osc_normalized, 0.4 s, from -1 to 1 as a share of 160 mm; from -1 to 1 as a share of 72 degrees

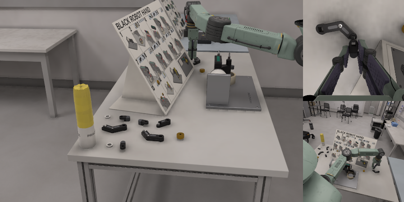R 814 -220 58, 0 0 -100, -53 85 0, 17. Base. Camera 102 1392 609, 47 -77 -43, -86 -51 -2

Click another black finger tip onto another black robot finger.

[-0.016, -0.010, -0.130, -0.006, 0.003, -0.007, 0.99, 0.000, 0.000, 0.000]
